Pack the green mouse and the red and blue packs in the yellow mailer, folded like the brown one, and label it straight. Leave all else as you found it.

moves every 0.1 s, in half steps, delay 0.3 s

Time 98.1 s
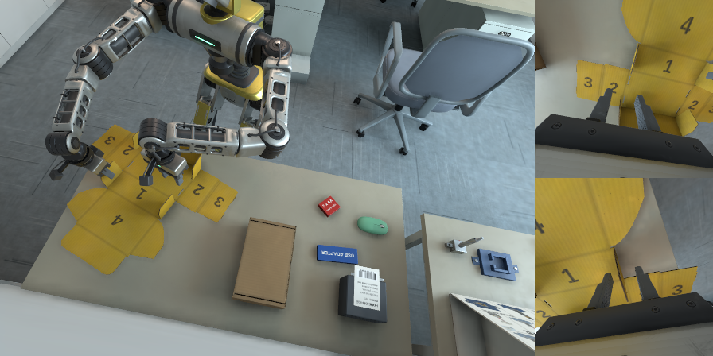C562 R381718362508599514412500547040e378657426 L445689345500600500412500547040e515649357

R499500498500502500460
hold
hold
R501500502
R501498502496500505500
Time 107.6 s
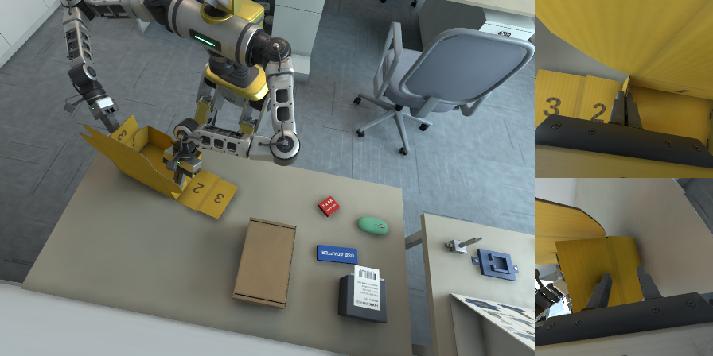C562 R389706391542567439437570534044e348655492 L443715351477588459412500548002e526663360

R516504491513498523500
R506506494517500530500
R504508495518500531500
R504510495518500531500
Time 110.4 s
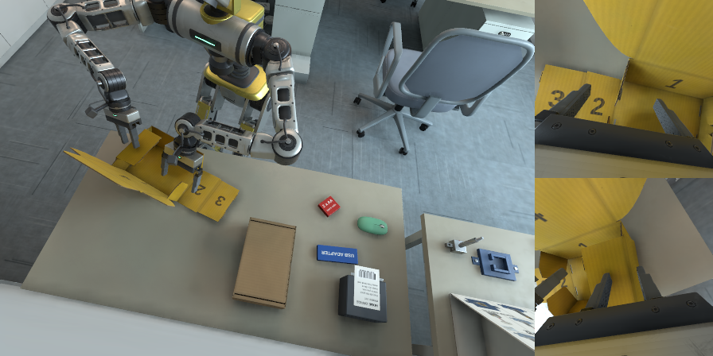C562 R400706385504591458414525545045e351650462 L445708353477588459412500548110e527660359

L504500507506554483500
L504498507505554481500
L504498507505554481500
L503498505505556481500
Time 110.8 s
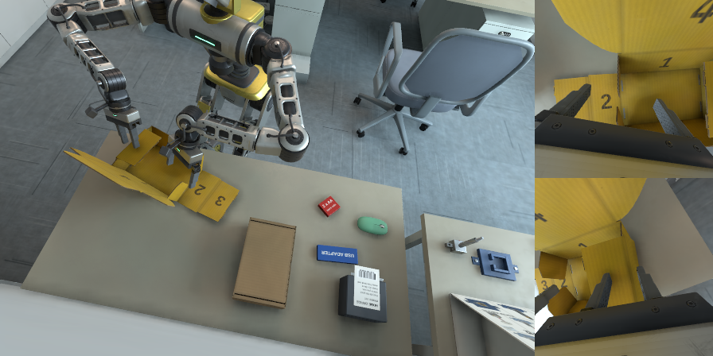C562 R400706385504591458414525545045e351650462 L446703356476592470434507575110e530654359

L503498505505556481500
L504500507505554481500
L506498506504554482500e486482496
L507498505504556482500
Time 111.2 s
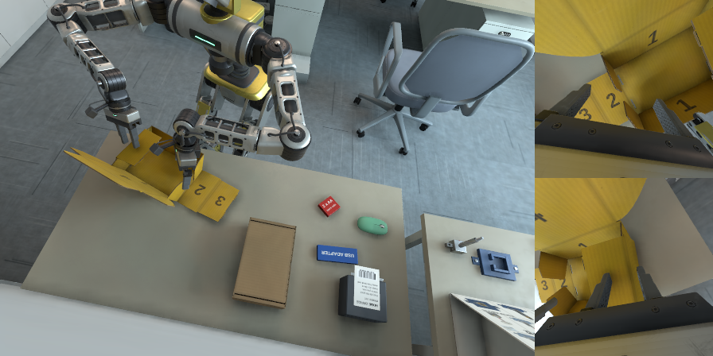C562 R400706385504591458414525545045e351650462 L447702357479596484471510595110e530652358

L506496503505556481500
L506500503506552483500
L505508504504544486500
L504518503503534489500
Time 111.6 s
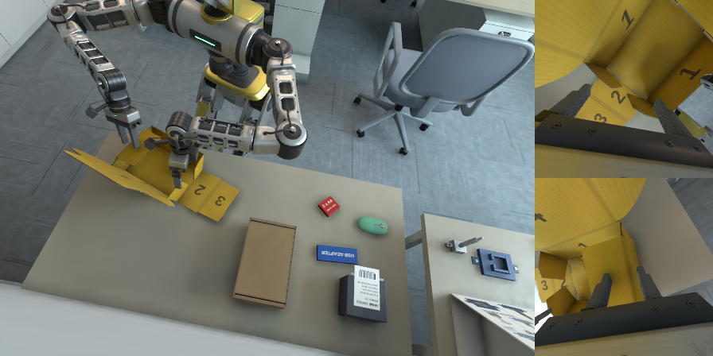C562 R400706385504591458414525545045e351650462 L448702359488599494514508599110e527649357

L503526501502520492500
L500532500
L500534500
L500534500
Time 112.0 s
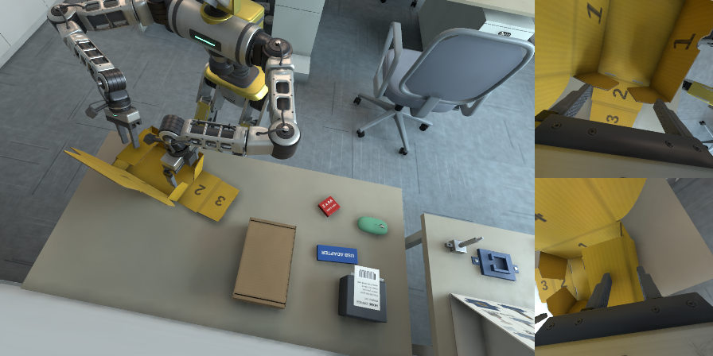C562 R400706385504591458414525545045e351650462 L450704359499600500546501589110e522649357

L502536499
hold
hold
hold
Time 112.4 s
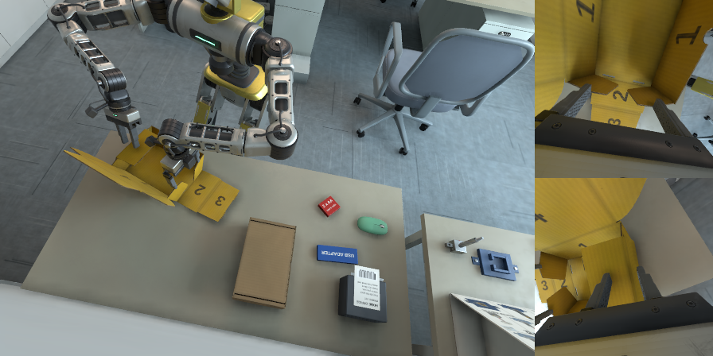C562 R400706385504591458414524545045e351650462 L449707359500600500549500587109e521650357

L502536499500500500460
L503536501500500500460
L506534506504498500460
L504524503504498500487
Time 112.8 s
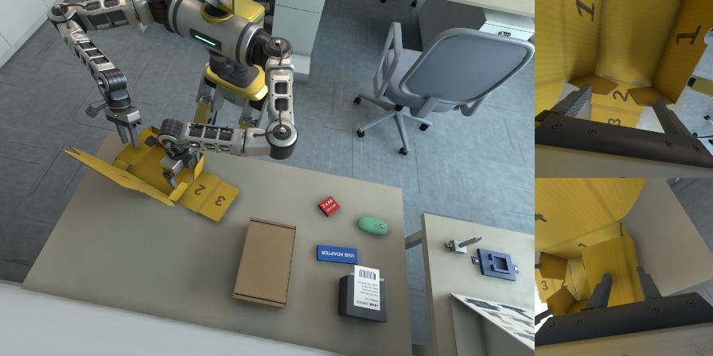C562 R400706385504591458414525545045e351650462 L449707359500600499549500587109e521650357

hold
hold
L504518503502500499508
L504520503
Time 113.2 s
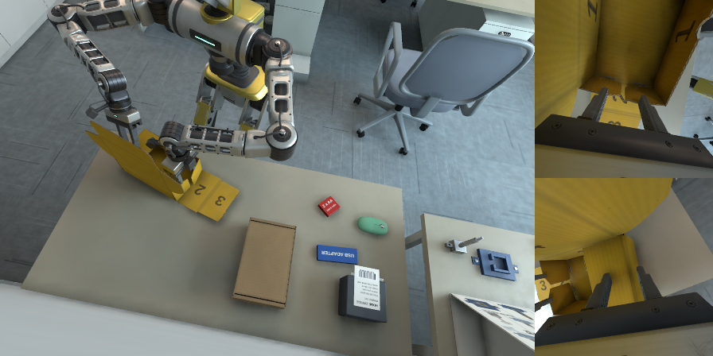C562 R400706385504591459414524545045e351651462 L449709359499600499549501587054e522651357

hold
L505524504
hold
hold
hold
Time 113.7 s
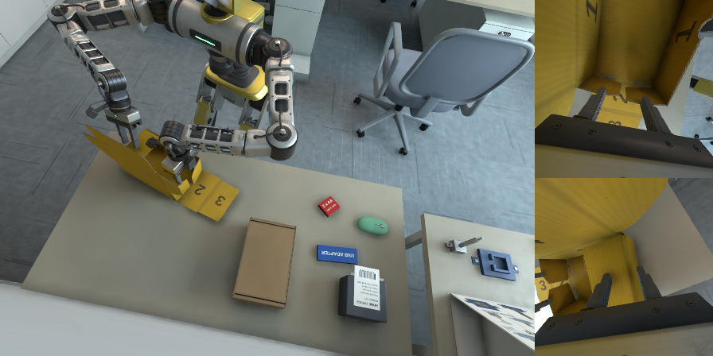C562 R400706385504591459414524545045e351650462 L449709359499600499549501587061e522651357

hold
R503514498508500514500
R508522498515502526500
R510526497516502528500
R507528496515502526500e529494441
R505532497
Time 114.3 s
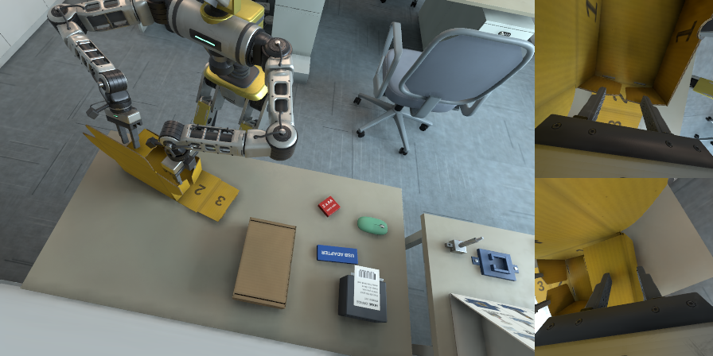C562 R400707385500592461413520546045e352650460 L449709359499600499549501587061e522651357

R502536499503500505500
R493540504
R485536506
R482536508
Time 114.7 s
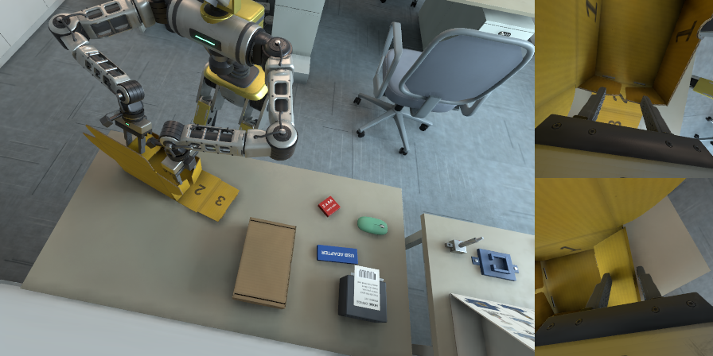C562 R402713385484594469412501548045e357650449 L449709359499600499549501587061e522651357

R482532508
R489520504
hold
R496506500
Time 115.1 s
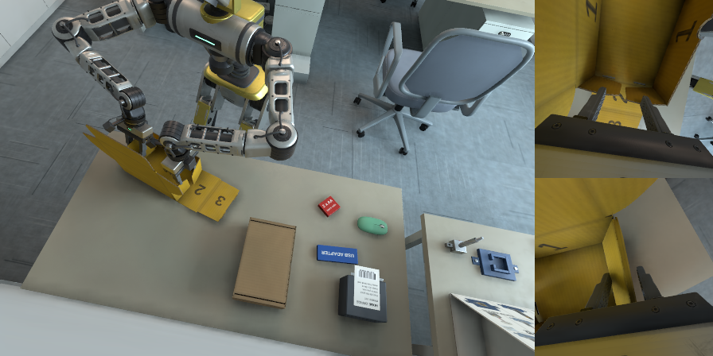C562 R400721386484594470412500548045e357654451 L449709359499600499549501587061e522651357

hold
R497504499503500501460
R497504499503500501460
R496502500501502502460
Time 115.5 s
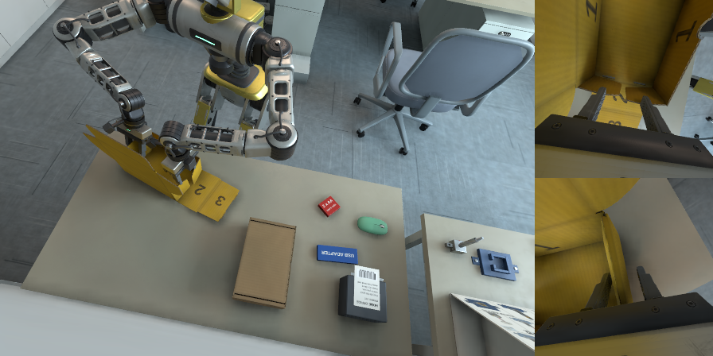C562 R399723387484594469412501548045e356655452 L449709359499600499549501587061e522651357

hold
hold
hold
hold
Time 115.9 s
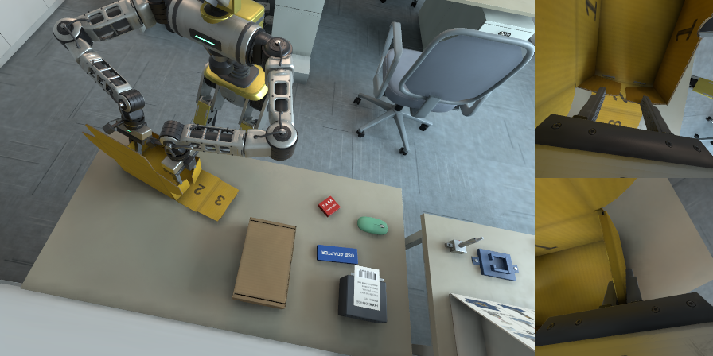C562 R398724387484594470412500548009e356655452 L449709360499600499550501587061e522651357

hold
hold
hold
R499500498499500498508 L504524503
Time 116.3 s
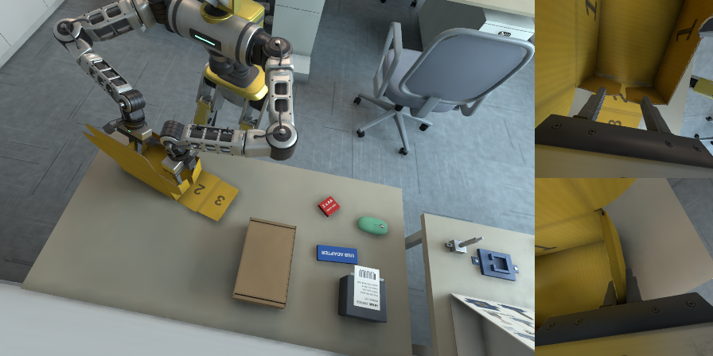C562 R398723387483594471412499548008e357655451 L449709360499600499550501587061e522651357

R499502498
R499510498
R499520498
R499526498
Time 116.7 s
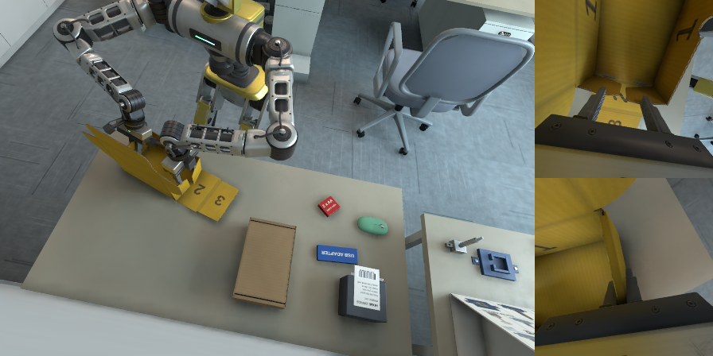C562 R398723387483594471412499548009e357655451 L449709360499600499550501587061e522651357

R499534498
R500538500502500499500
R500544500e506514494
R500542500502500499508
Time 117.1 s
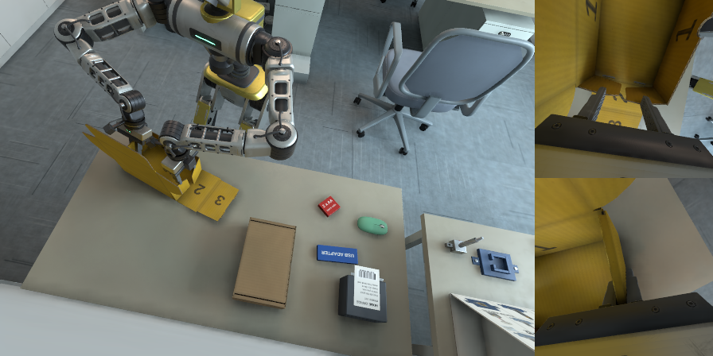C562 R398725387483594469412500548009e357656452 L449709360499600499550501587061e521651357

R499538498
hold
hold
hold
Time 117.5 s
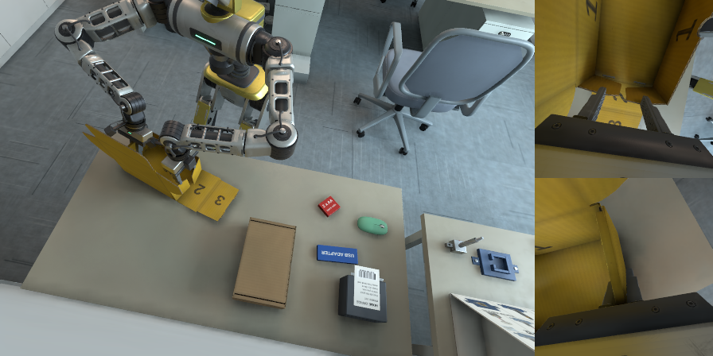C562 R398726387483594471412500548010e357656451 L449709360499600499549501587061e521651357

hold
R499528498498500501490 L509488500503492501484
R500518500 L517456497506484506500
R500508500 L525446488506470515500
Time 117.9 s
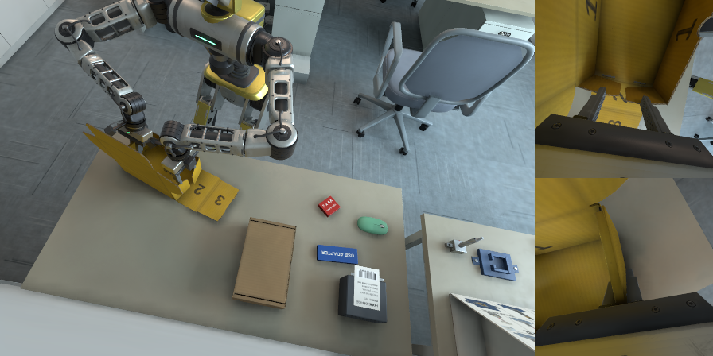C562 R398726387484594471412500548010e357656451 L449709360499600499549501587061e521651357

R500500500 L535462485511460519500
R496498493 L540474482513454523500
R492498486 L542476481513452523500e583494522
R490500483 L542476481512452521500e584490527
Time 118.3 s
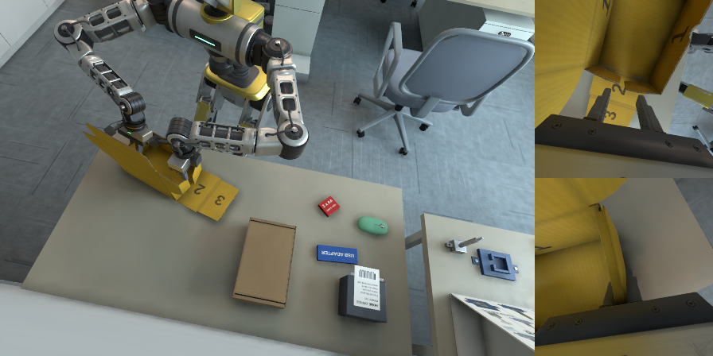C562 R398726387484594471412500548009e357656451 L454701358492600503534500594045e528649358

R490500483 L542478481512454521500
R490500483 L541480479513454523500
R490500483 L538482474514454522500
R491502484 L534490467518456520500
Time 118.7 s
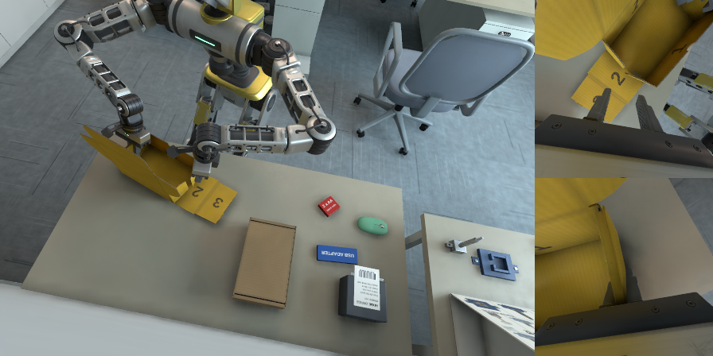C562 R397726384484594470412500548009e357656451 L463696354474596506499494600045e547648362

R490502485 L530496458522458520500
R489502483e503494494 L527502450525458520500
R490500483 L524506445528458521500
R490500483 L522508444528460521500
